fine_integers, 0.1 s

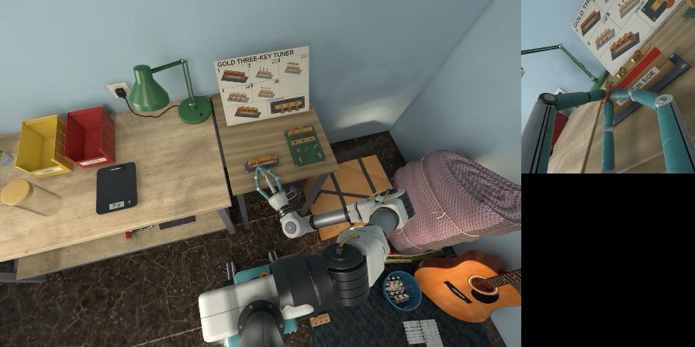R 499 -131 55, 97 24 -3, 0 -14 -99, 6, tips 0 -10 200, 8 5 199, -8 5 199. Base. Camera 39 -24 1051, 40 -10 -91, -24 -97 0
49873,-13140,5518,-14254,9706,-11165,609,0,-979,19971,770,497,19918,-779,524,19936,0,0,0

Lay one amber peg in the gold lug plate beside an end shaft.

50516,-13125,5497,-14253,9708,-11164,0,0,-353,19762,737,137,19869,-493,35,19799,6,6,2
